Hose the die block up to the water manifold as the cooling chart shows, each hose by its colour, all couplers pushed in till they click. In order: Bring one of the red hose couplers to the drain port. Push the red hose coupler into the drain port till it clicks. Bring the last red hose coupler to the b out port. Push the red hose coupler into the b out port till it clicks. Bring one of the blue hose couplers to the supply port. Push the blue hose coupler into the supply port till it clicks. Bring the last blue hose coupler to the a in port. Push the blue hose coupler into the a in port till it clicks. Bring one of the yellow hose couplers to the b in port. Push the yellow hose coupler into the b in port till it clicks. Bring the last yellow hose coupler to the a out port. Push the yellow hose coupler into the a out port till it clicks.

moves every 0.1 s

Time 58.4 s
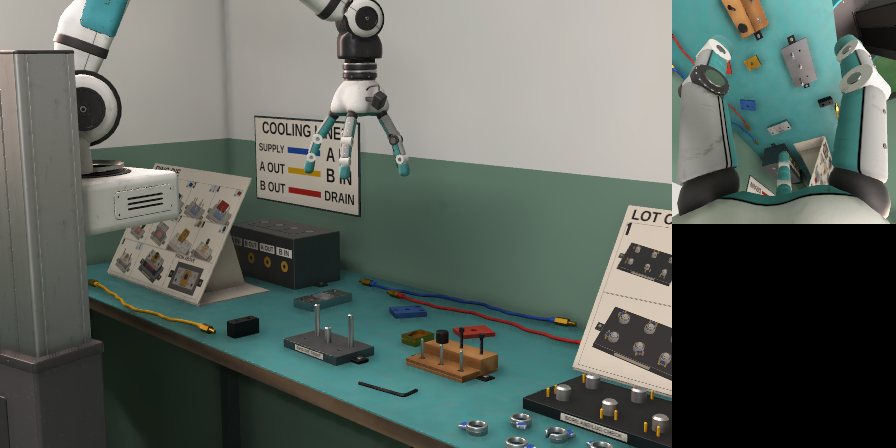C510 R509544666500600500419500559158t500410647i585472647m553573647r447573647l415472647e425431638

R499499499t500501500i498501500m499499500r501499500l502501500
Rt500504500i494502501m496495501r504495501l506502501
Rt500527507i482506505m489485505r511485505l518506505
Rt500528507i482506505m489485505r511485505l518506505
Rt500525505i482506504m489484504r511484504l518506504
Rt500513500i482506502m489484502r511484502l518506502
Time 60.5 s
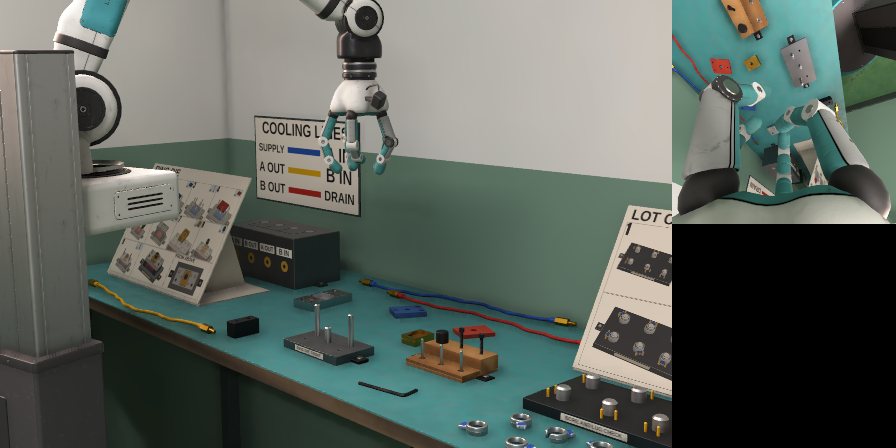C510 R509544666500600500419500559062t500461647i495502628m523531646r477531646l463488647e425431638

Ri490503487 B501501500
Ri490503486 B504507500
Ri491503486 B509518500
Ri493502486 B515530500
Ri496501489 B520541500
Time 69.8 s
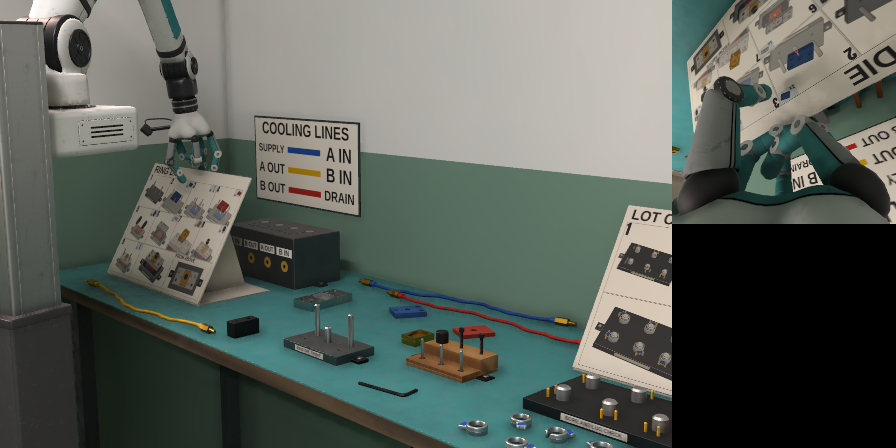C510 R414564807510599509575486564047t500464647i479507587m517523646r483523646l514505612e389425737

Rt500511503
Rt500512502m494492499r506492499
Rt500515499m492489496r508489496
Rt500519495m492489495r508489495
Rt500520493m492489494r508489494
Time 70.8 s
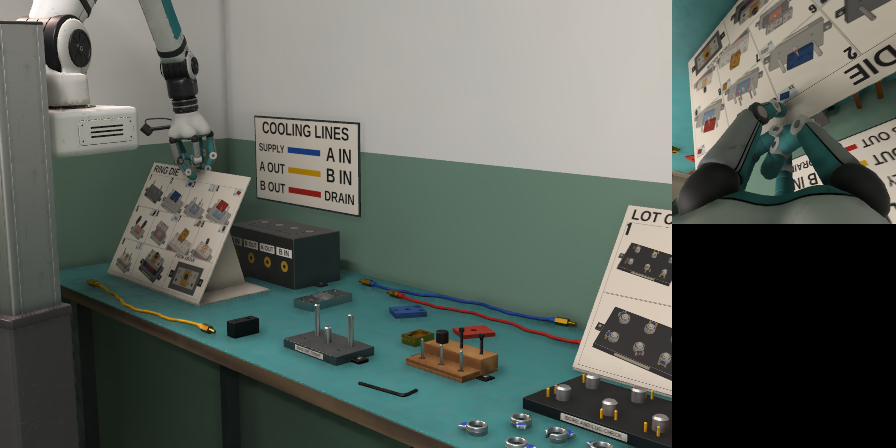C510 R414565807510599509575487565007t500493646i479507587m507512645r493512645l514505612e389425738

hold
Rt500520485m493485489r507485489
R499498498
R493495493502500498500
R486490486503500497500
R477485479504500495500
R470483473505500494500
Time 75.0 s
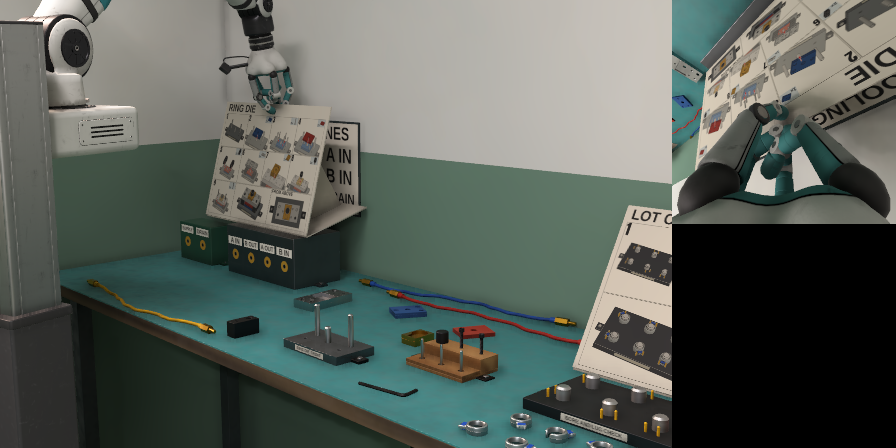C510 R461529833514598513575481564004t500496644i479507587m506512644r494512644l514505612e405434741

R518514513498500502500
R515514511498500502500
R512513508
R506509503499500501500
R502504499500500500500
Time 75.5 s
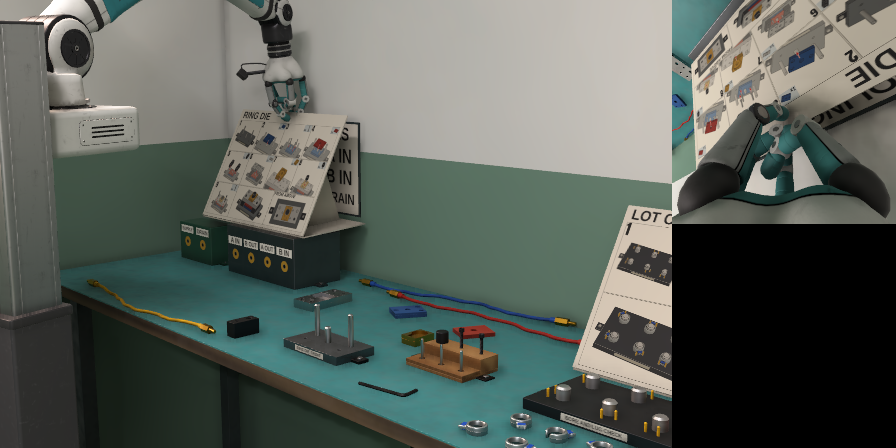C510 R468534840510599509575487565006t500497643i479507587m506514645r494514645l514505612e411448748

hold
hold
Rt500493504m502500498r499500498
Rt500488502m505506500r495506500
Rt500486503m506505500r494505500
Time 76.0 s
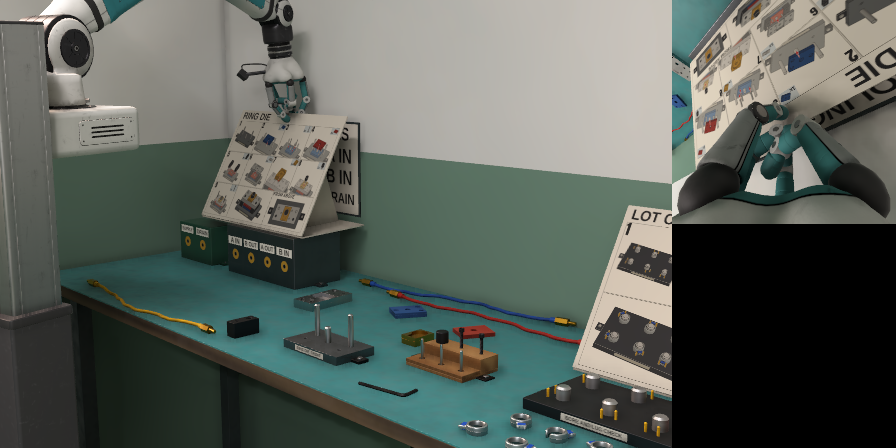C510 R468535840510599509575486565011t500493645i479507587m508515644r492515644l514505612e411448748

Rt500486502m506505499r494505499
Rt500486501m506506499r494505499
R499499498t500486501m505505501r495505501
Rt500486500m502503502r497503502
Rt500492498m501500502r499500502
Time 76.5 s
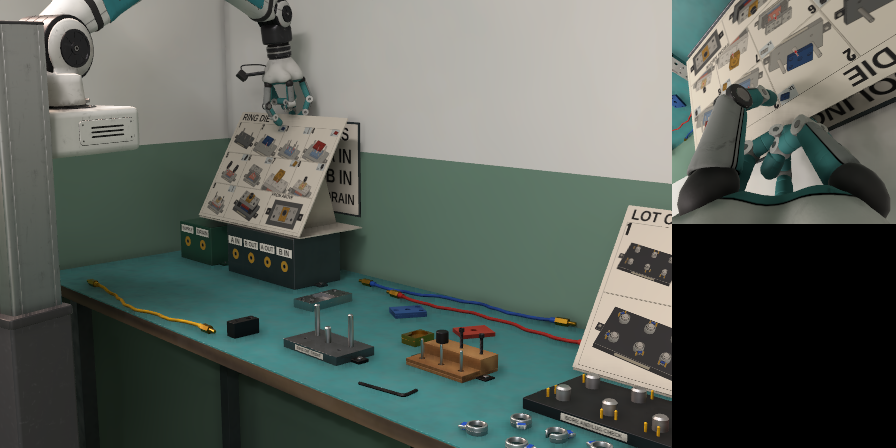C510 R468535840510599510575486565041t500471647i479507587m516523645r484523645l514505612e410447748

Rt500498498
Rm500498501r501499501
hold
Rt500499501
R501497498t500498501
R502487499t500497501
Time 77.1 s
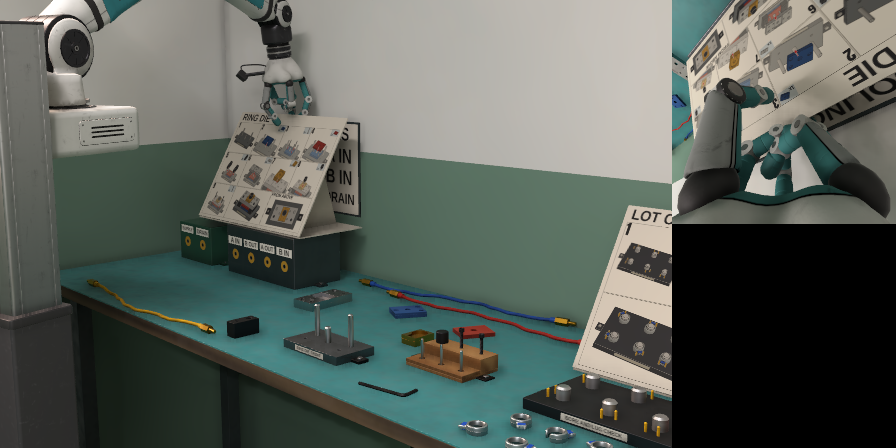C510 R468535840510599510575486565041t500468646i479507587m516521647r485522647l514505612e411447748

R500474499
R492463492
R482459482
R472470471
R466485464
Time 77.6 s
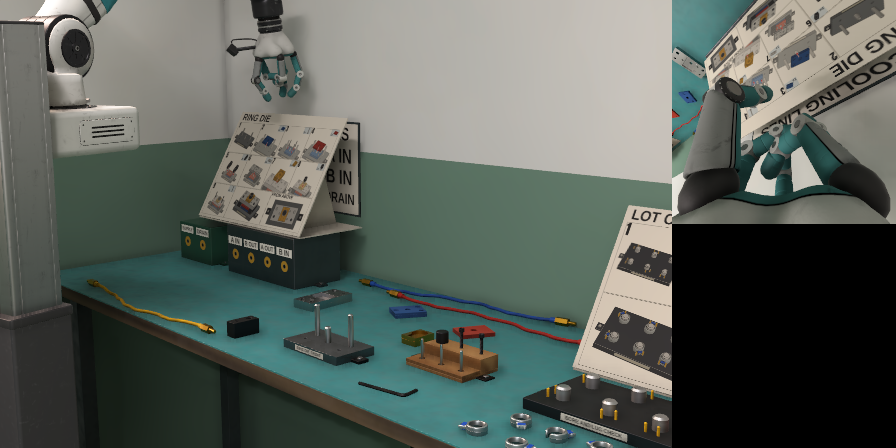C510 R461518833511599510575485564042t500465646i479507587m516521647r485522647l514505612e405433740

R477494455500499501500
R496496447501497501500
R518499444501497502500
R534501448501497502500
R543503453501496502500
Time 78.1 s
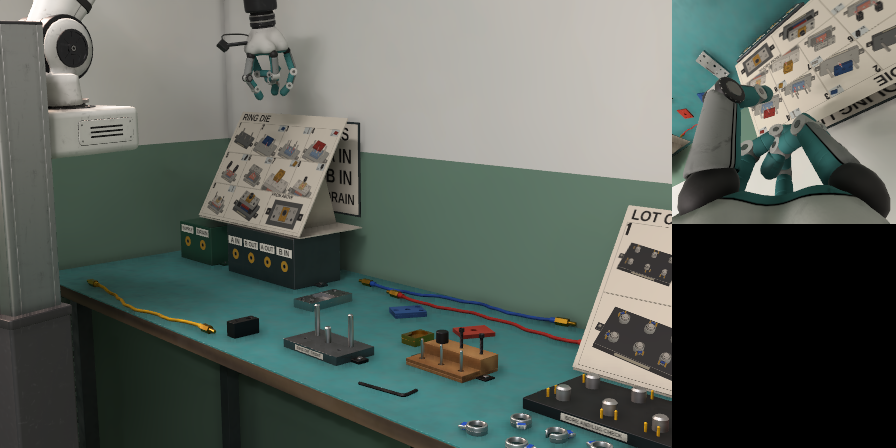C510 R462517807509599513572485567042t500465646i479507587m516521647r485522647l514505612e401419722

R545503456501496502500
R545503456501496501500
R545502456501496501500
R545502456501496501500
R545502456502496501500
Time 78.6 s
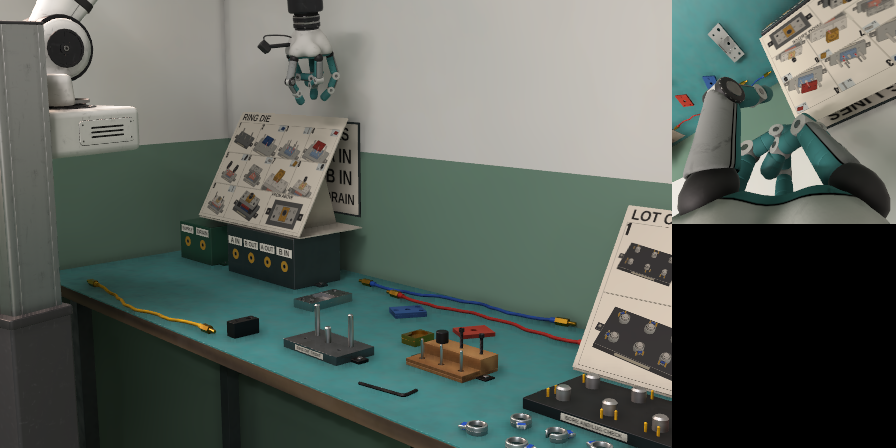C510 R487519785505599516567485572042t500465646i479507587m516521647r485522647l514505612e411419715

R545503455502497501500
R545503456501497501500
R545503456501496501500
R544503456501496501500
R543502457501497501500
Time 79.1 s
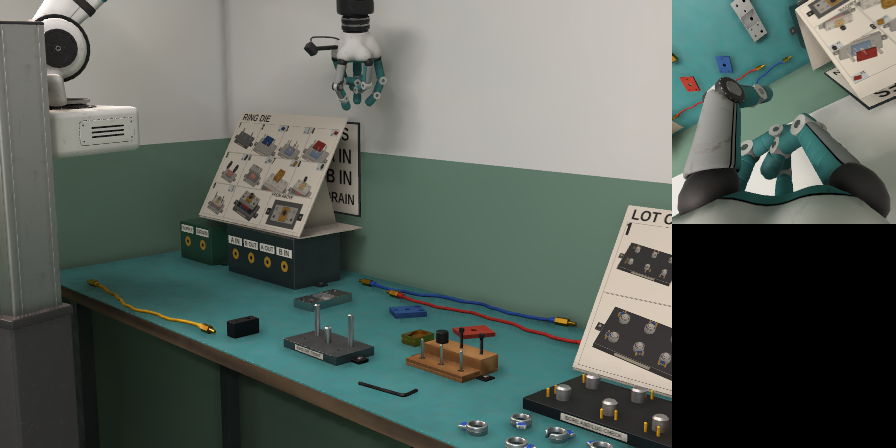C510 R512521762501598519562485577042t500465646i479507587m516521647r485522647l514505612e425426708

R542502458501497501500
R537502463501497501500
R530502470501497500500
R517501482
R505499493
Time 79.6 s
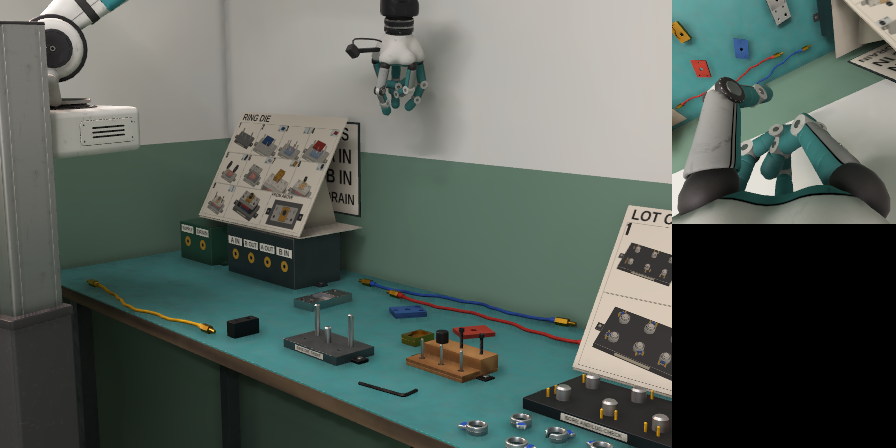C510 R530522745498598521559485579042t500465646i479507587m516521647r485522647l514505612e437435702

R499498500500500500500
hold
hold
hold
hold
hold
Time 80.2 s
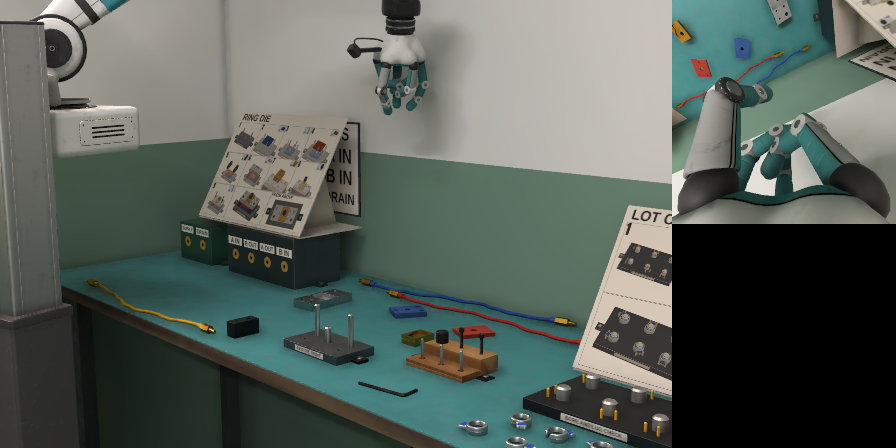C510 R530522745498598521559485579042t500465646i479507587m516521647r485522647l514505612e437436702

R497499500
hold
R497498500
R498498500
hold
hold
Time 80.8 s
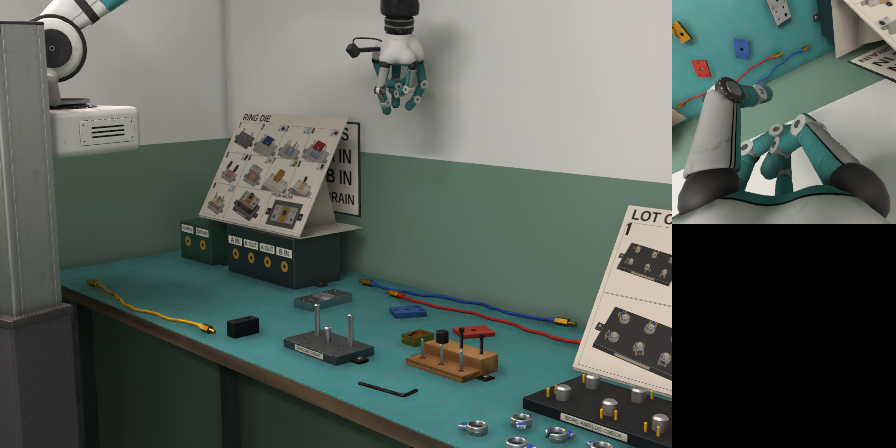C510 R530522745498598521559485579042t500465646i479507587m516521647r485522647l514505612e437435703

R499502500
R499506500e500507500
R498510499e500512500
R498513499e499516500
R499516499e500519500
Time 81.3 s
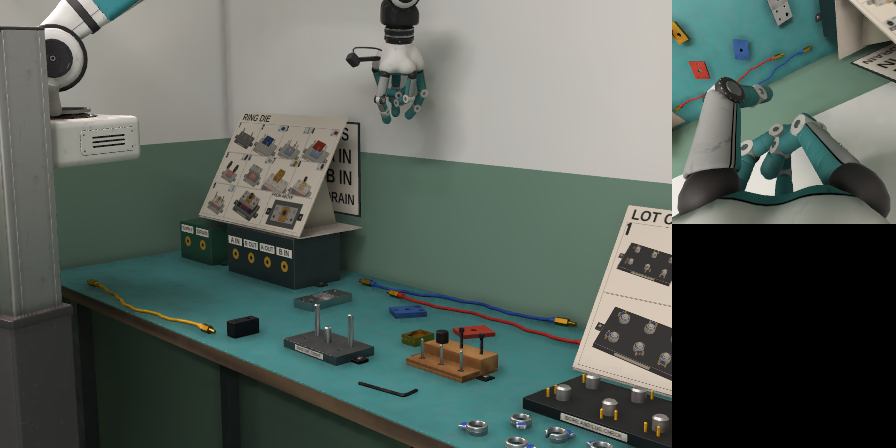C510 R530528745498598521559485579042t500465646i479507587m516521647r485522647l514505612e437440703

R499520500e501521501
R499524500e501522501
R498524500e501522501
R498522499e500522500
R499519499e500521500
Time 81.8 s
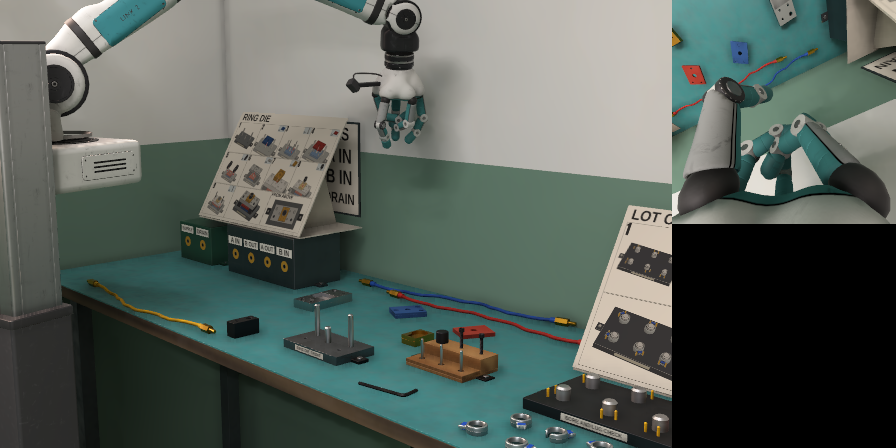C510 R530541745498598521559485579042t500465646i479507587m516521647r485522647l514505612e437451703

R499517499e500520500
R499518500e500520500
R499518500e500520500
R499518500e500520500
R499517499e500520500
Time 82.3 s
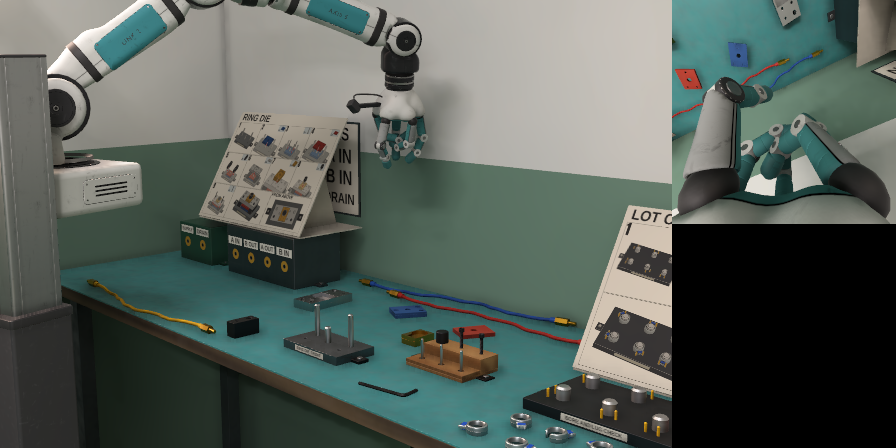C510 R530551745498598521559485579042t500465646i479507587m516521647r485522647l514505612e437462703

R498519499e500521500
R498519499e500521500
R499521500e500522501
R499520500e501521501
R499519500e500520500
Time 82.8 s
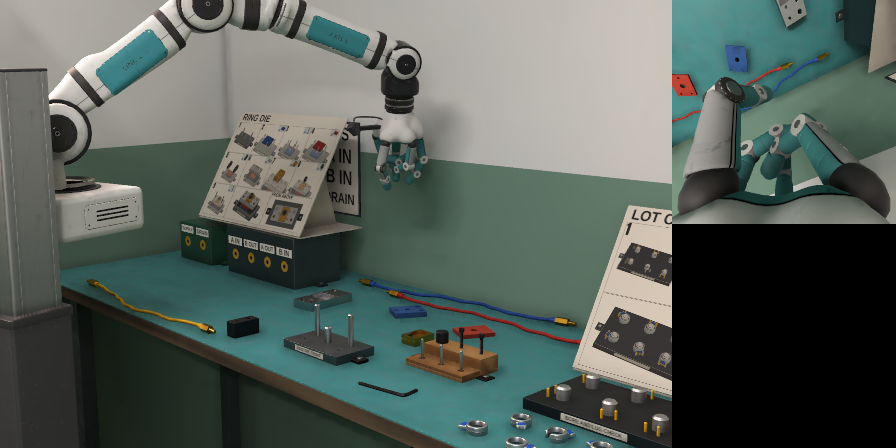C510 R530561745498598521559485579042t500465646i479507587m516521647r485522647l514505612e437473703

R499517499e500520500
R499518499e500521500
R499519500e500521500
R499519500e500520500
R498518500e500519500
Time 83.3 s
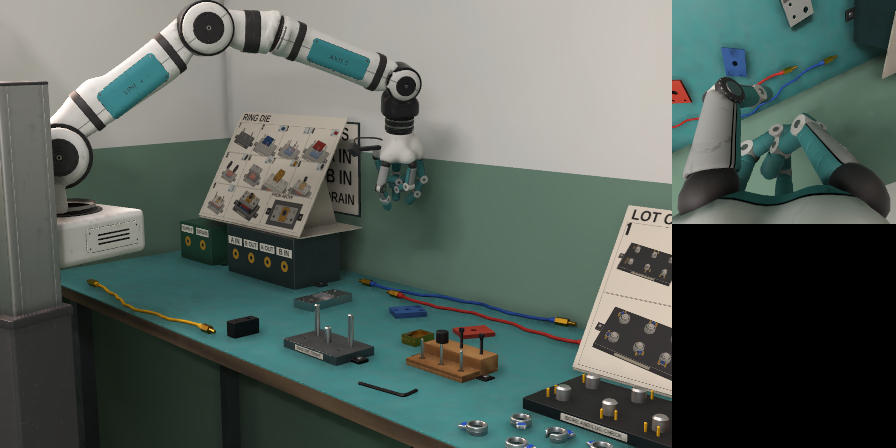C510 R530573745498598521559485579042t500465646i479507587m516521647r485522647l514505612e437483703

R498518499e500520500
R499518499e500521500
R499519499e500521500
R499519500e500521500
R499519500e500521500
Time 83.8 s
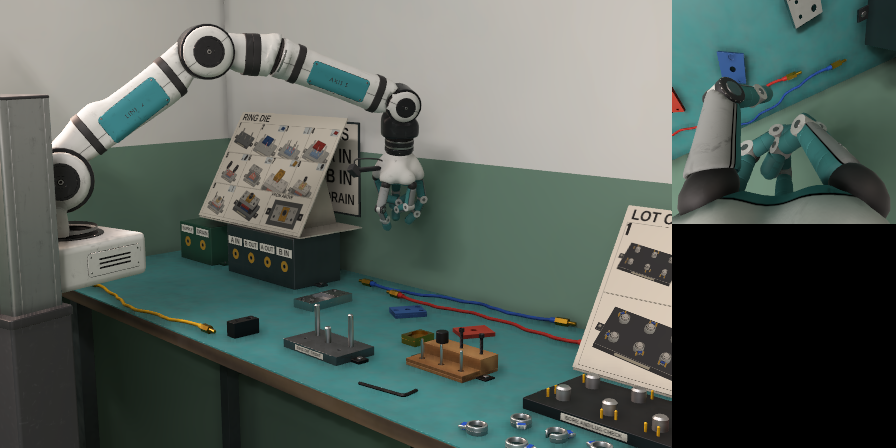C510 R530582745498598521559485579042t500465646i479507587m516521647r485522647l514505612e437494703

R499519500e500521500
R499519500e500521500
R499519500e500521500
R499517499e500520500
R499514499e499519500
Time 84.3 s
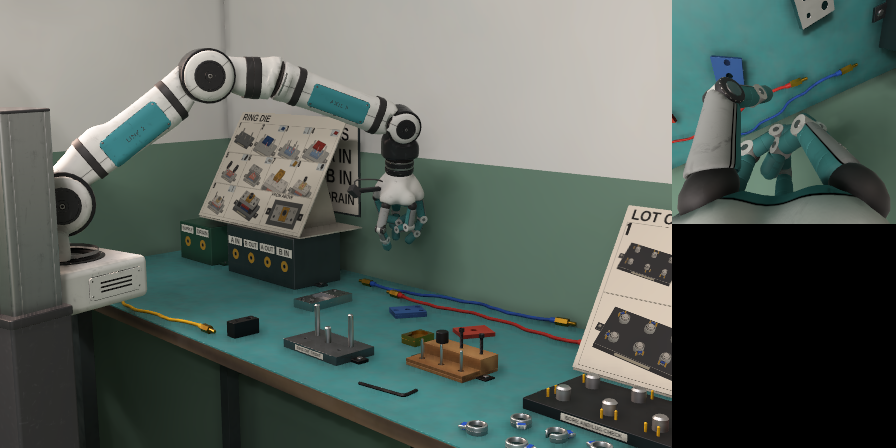C510 R530594745498598521559485579042t500465646i479507587m516521647r485522647l514505612e437505703

R499509499e499515500
R499505500e499509500
hold
hold
Rt500504500m497497500
Rt500514500m495494500
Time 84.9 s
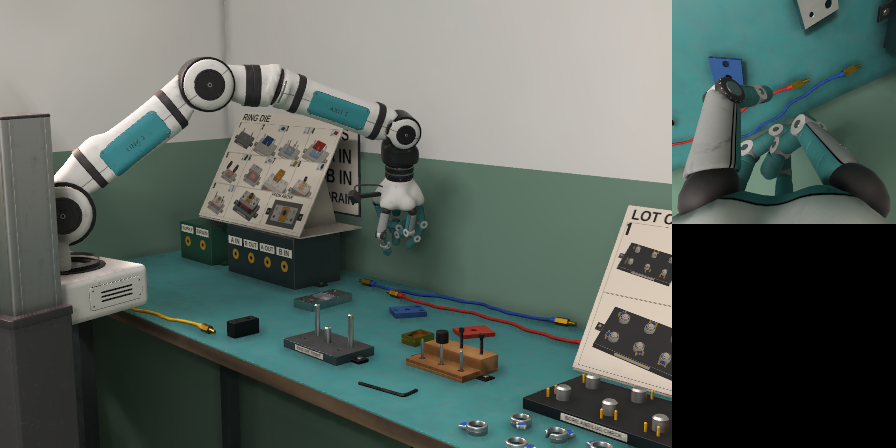C510 R530596745498598521559485579042t500466646i479507587m515521647r485522647l514505612e437509703

Rm490487492
Rt500510500m490487492
Rm491487491
Rm492488490
Rm492488489
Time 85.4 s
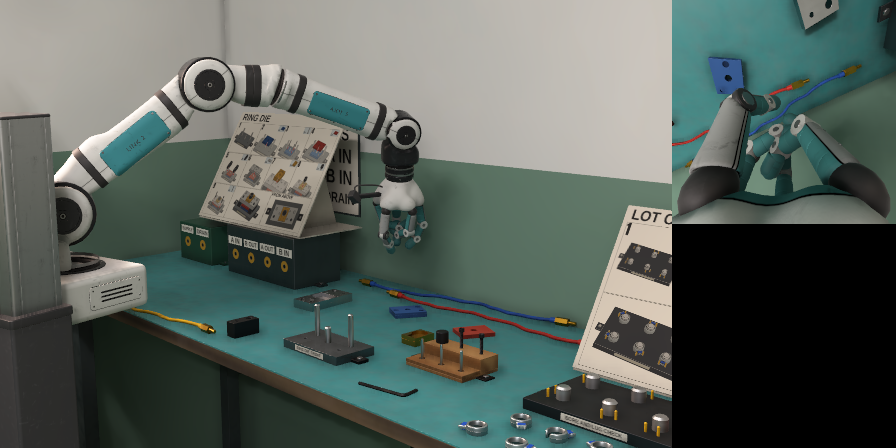C510 R530596745498598521559485579018t500480647i479507587m503504637r485522647l514505612e437509703

Rm492489488
Rm493490488
Rt500502499m493490487
hold
Rm493491487l506502486
R499500500t500501499
R501507502500498501500
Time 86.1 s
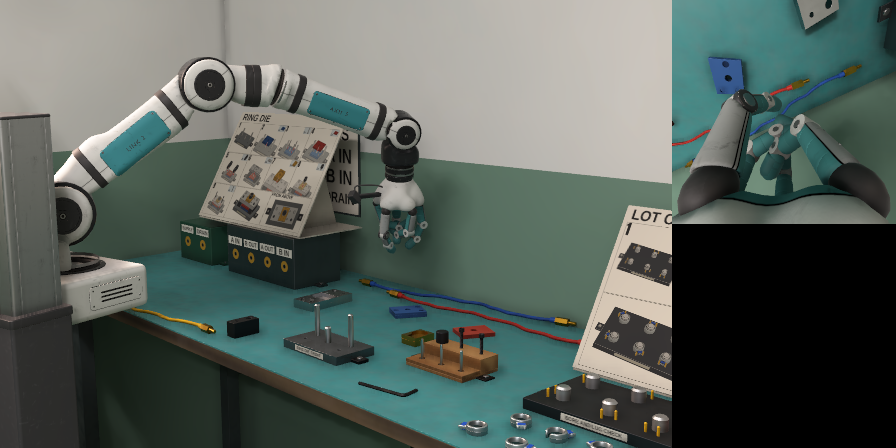C510 R530596745498598521559485579017t500482645i479507587m498496629r485522647l514505611e437509703

R503516504500495502500m493491487
R506525506499493503500
R508528507499493503500
R507526507499493503500l506502486
R505520505499494502500
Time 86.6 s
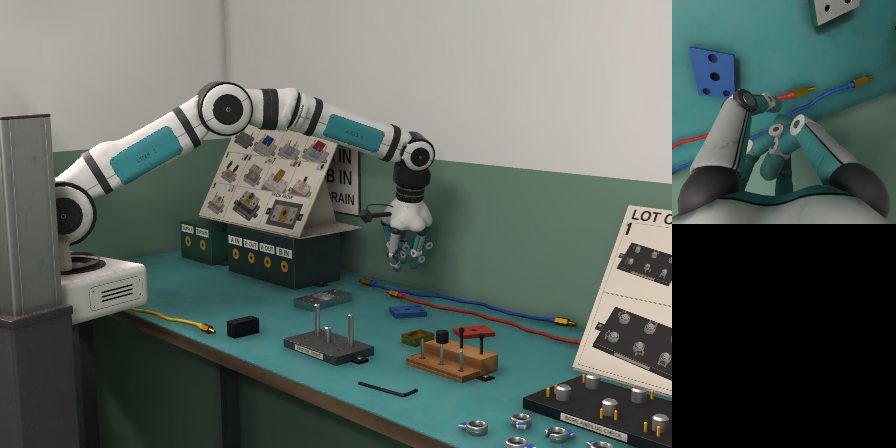C510 R533608748490598518550489586016t500482645i479507586m498496629r485522647l514505611e445522706

R502511503
hold
hold
hold
R496506507
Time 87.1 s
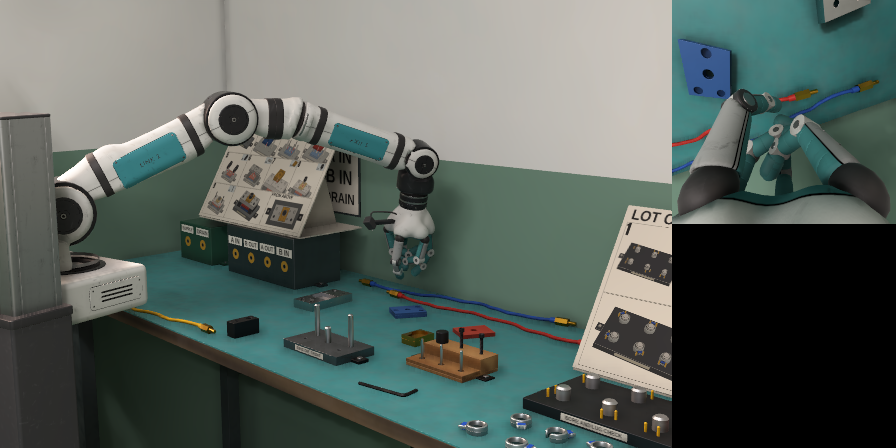C510 R534611749489598518548490587016t500482645i479507586m498496629r485522647l514505611e446525707

R492513514501500500500
R489519519
R490519519
R492519513
R495517506
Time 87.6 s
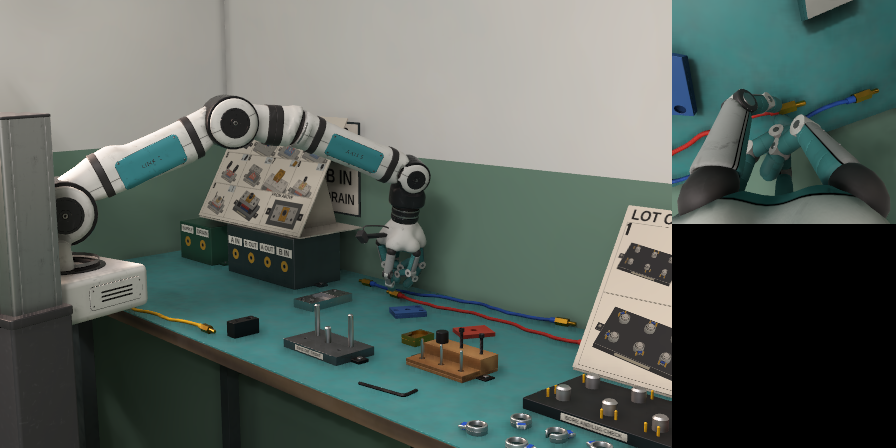C510 R529621758489598518548489587016t500482645i479507586m498496629r485522647l514505610e446528711

R498510502
R499503501
R499499500
hold
Rt500509500r504493500
Rt500510500r506491498
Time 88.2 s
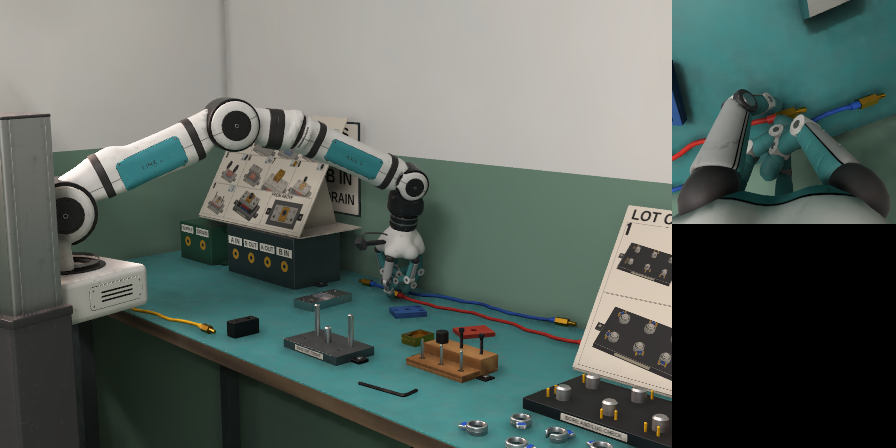C510 R529624758489598518548489587015t500484645i479507586m498496629r485521647l514505610e446529712

Rr507490496
Rt500503500m493491487r508489494
Rr507489494
Rt500503499r507490495
Rt500509494r507490494
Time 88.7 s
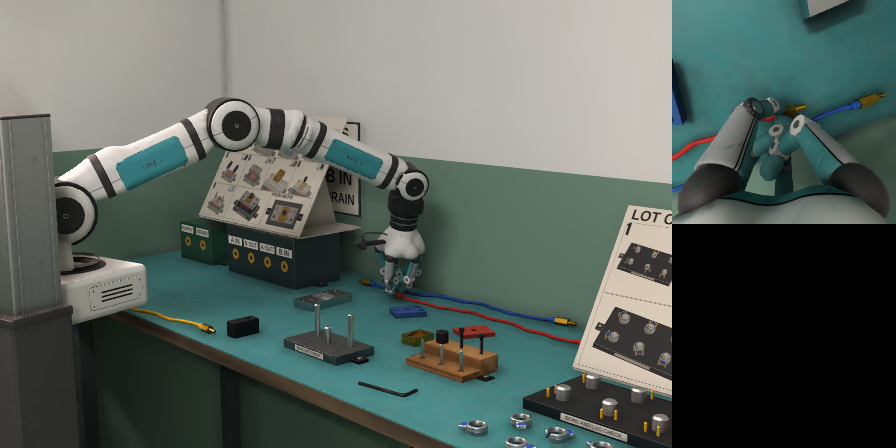C510 R529624758489598518548489587003t500489647i479507586m498496629r492511644l514505610e446529712

Rt500511493r506490494
Rt500512492
Rt500513491
Rt500512493
Rt500510493
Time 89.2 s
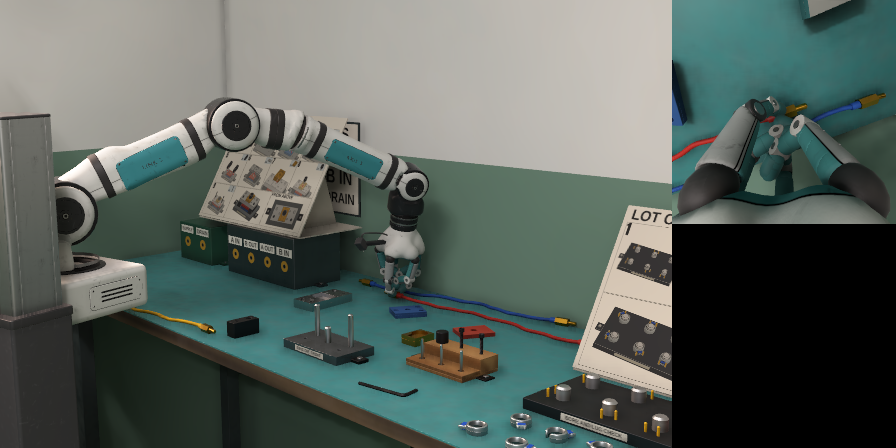C510 R529624758489598518548489587002t500491645i479507586m498496629r493512645l514505610e446529712

hold
R499496500
R499486500500505500500
R498473500500512500500
R491462503500519500500
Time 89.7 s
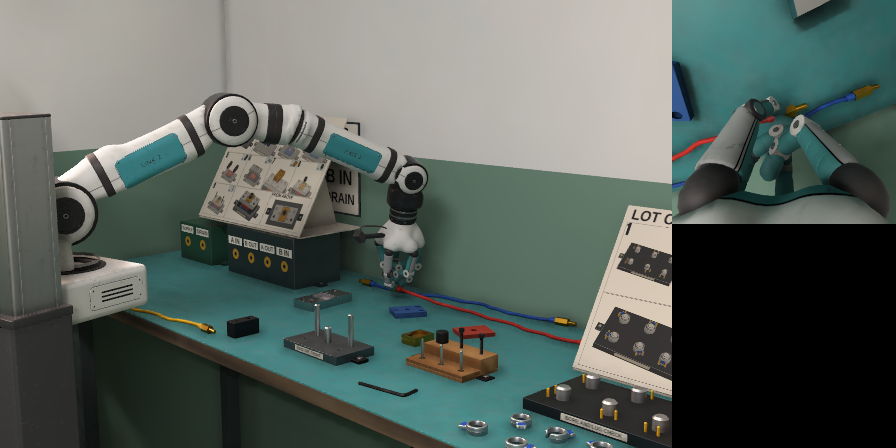C510 R529619758490598519555489583002t500491645i478507586m498496629r493512645l514505610e445525711

R482457508501524501500
R470462514501525501500
R460471516502524501500
R453479509502521502500
R451483497502518502500
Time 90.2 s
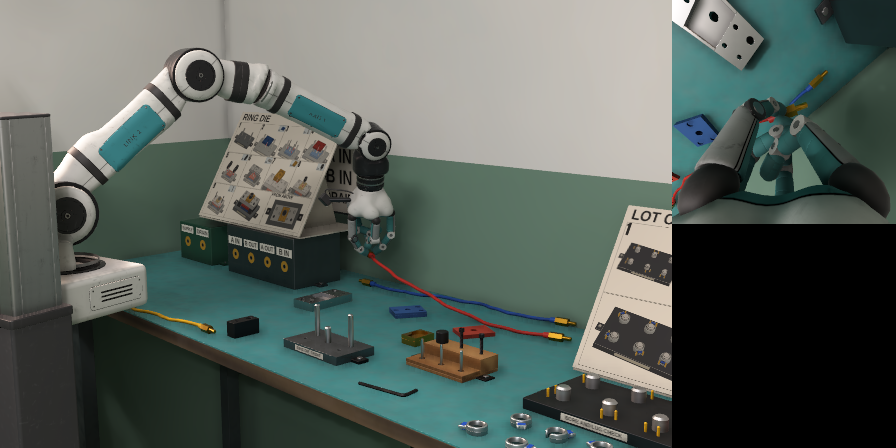C510 R513602764498597524585489552002t500491645i478507586m498496629r494512645l514505610e428503709

R451488485501514501500
R453491477501511501500
R454492473501509501500
R455493471501509501500
R455493470501509501500
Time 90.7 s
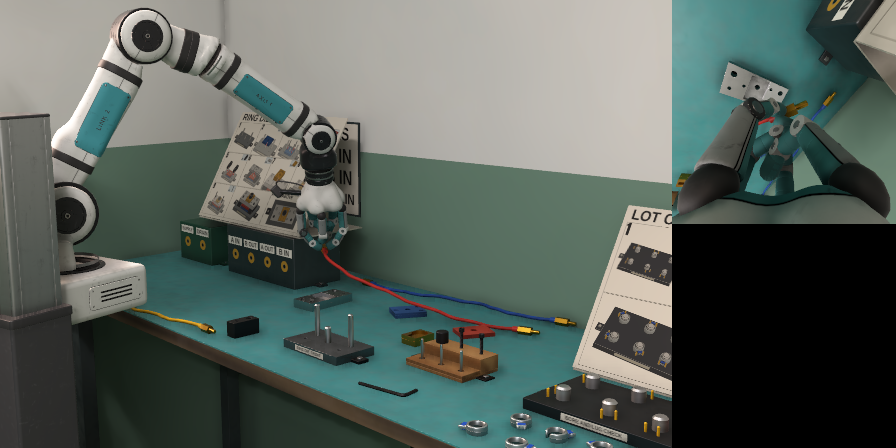C510 R488597753503596527594488532002t500491644i478507586m497496629r495512645l514505610e406485698

R454493472501509501500
R452494477500509501500
R451494483500510501500
R450495496501511501500
R450497510501511501500
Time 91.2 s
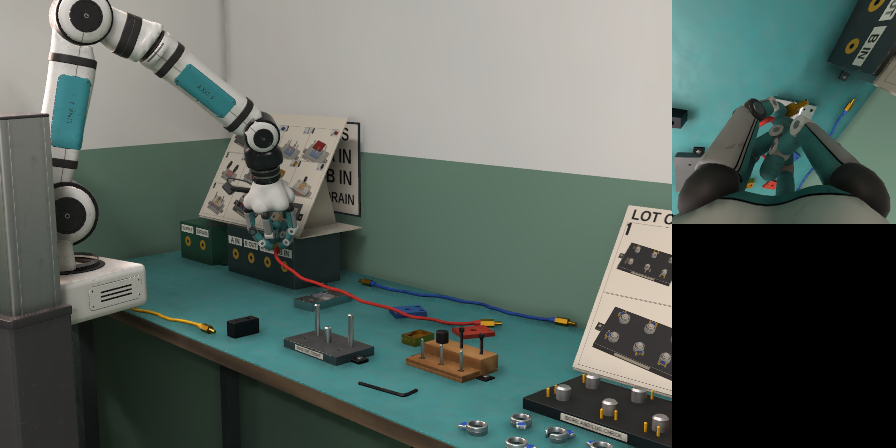C510 R462594743508596528598488513002t500491644i478507586m498496629r496513644l514505610e382478687

R453499522501510501500
R456499528501509501500
R457499531501509501500
R457499531501510500500
R458500532501510500500
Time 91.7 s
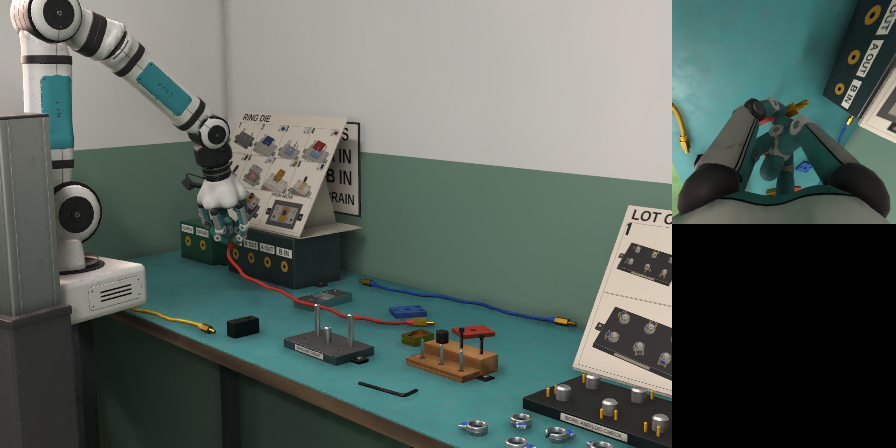C510 R438594757513596527599488495002t500491644i478507586m498496629r496513645l514505610e370477681

R460501534502509501500
R462503536502508501500
R465506538502507501500
R468508541501505501500
R471510542501504501500
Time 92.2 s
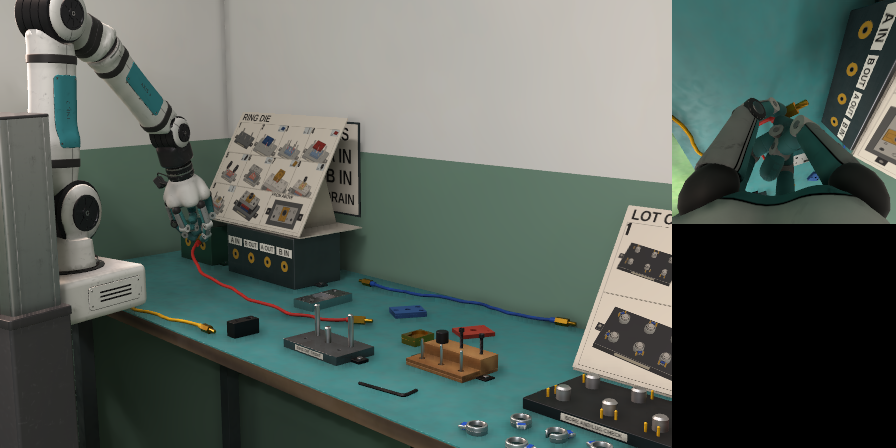C510 R419596774516595527598488482002t500491644i478507586m497496629r496513645l514506610e373477686

R472511543501504501500
R473511544501504500500
R474511544501504500500
R474512543502504501500
R475511544502507501500
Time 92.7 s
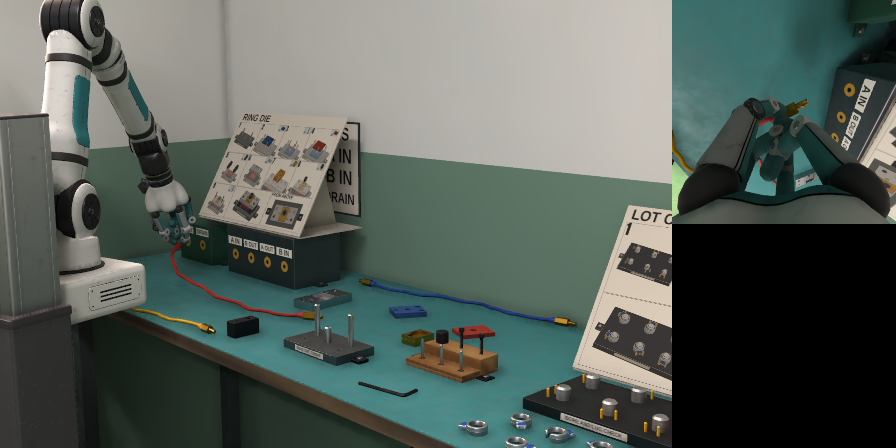C510 R403603801519595526596488474002t500491644i478507586m497496629r496513645l514506610e376480706

R477511545502510500500
R481511547502514499500
R486510548503518499500
R494510548503520499500
R501511545503518499500
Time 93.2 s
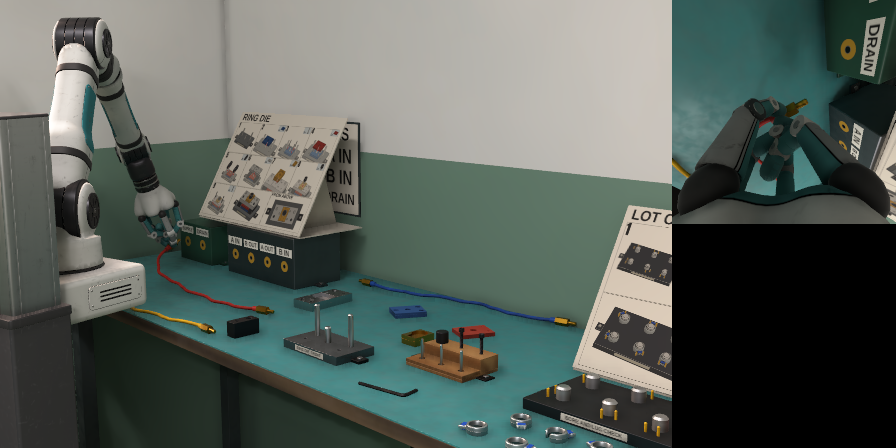C510 R394609826527594522584488448002t500491644i478507586m498496629r496513645l514505610e373491730

R509510534502512500500
R513506521501505500500
R510502509
R503500502501500500500
hold
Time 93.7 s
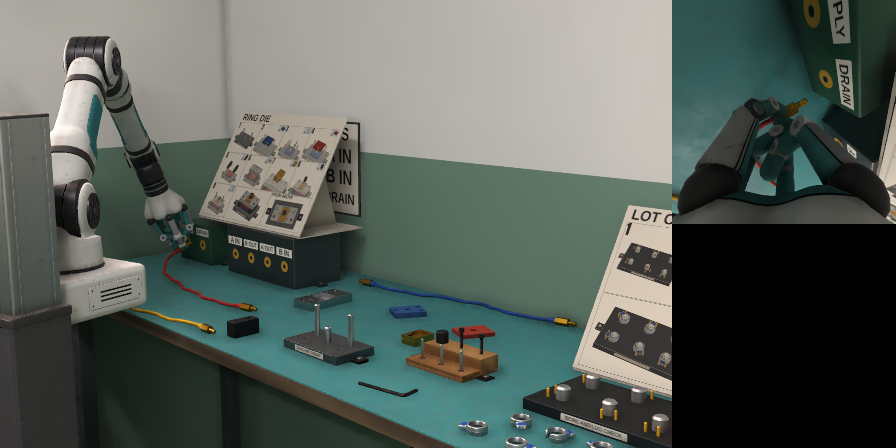C510 R398613837529593520578489439002t500491644i478507586m497496629r496513645l514505610e375498740

R500498499
hold
hold
R501498498
R502498498
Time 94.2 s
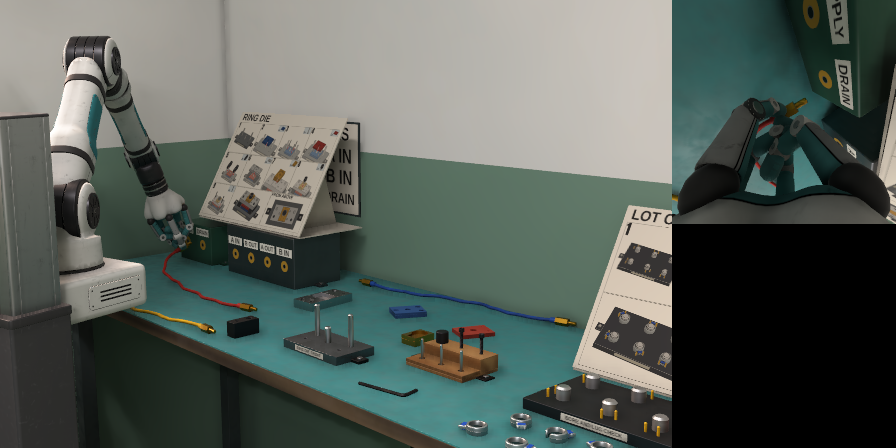C510 R398613837529593520578489439002t500491644i478507586m497496629r496513645l514506610e375498739

hold
hold
hold
hold
hold
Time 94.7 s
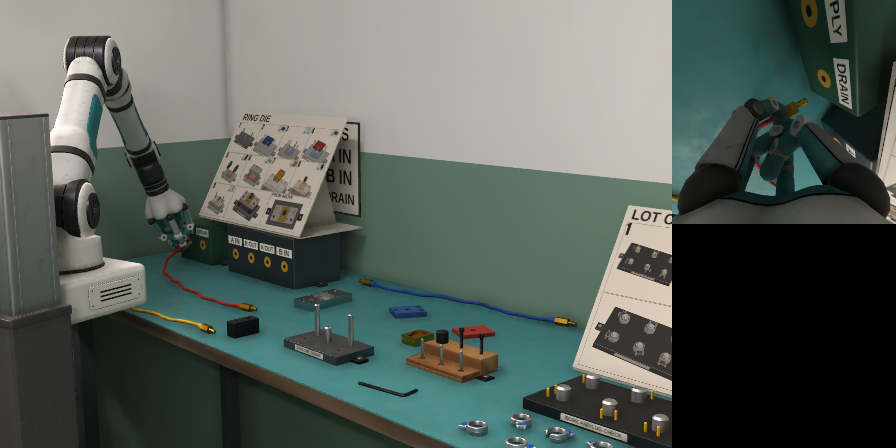C510 R398613837529593520578489439002t500491644i478507586m498496629r496513645l514505610e375498739

hold
R504500505497504504500
R507501511493508508500
R507502513492509509500
R506502512493507509500
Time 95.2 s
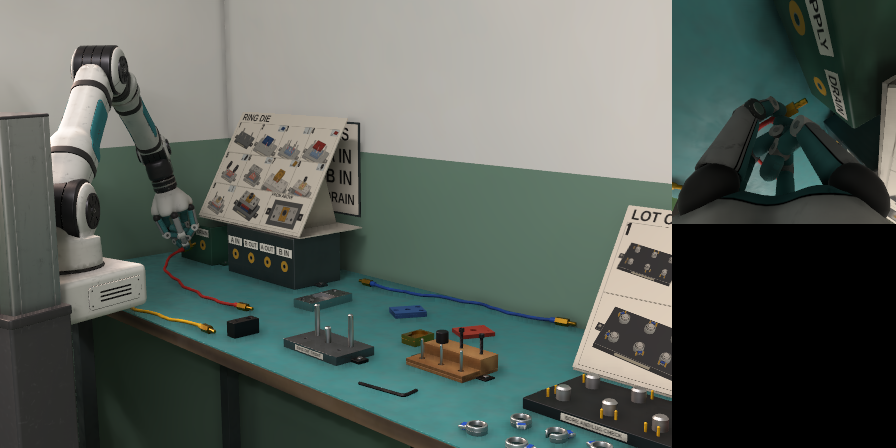C510 R400614841523597510573490433002t500491644i478507586m498496629r496513645l514505610e377503745

R504500506496504506500
R501499501
hold
hold
hold
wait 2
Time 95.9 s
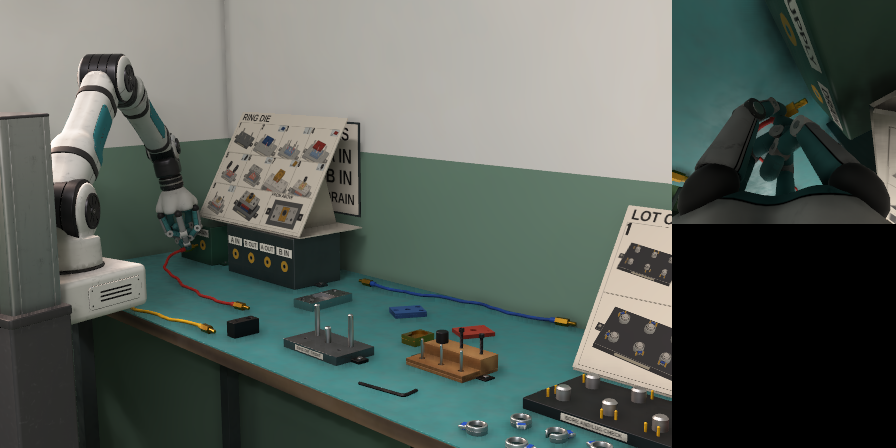C510 R401614843518598506571491430002t500491644i478507586m497496629r496513645l514506610e379507748

R501499499
R504499502
R507499504
R507500504
R505499503
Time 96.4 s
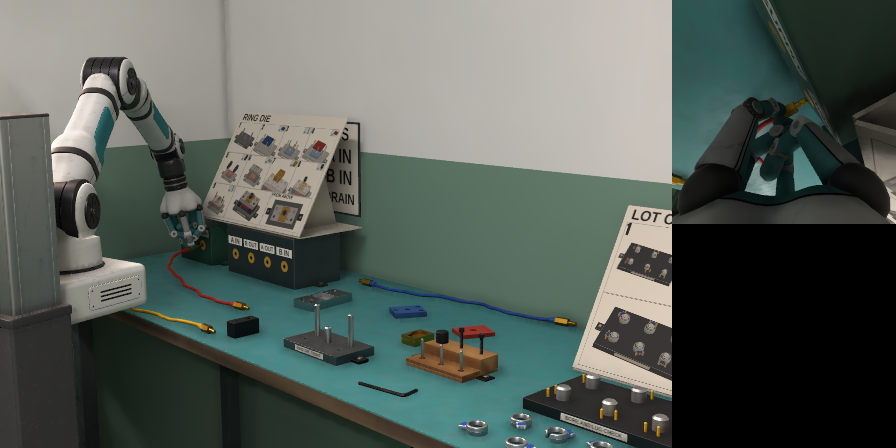C510 R403615845518598506571491430002t500491644i478507586m497496629r496513644l514506610e380508749

R504498502
R503498501
R502499501
R501499500
hold
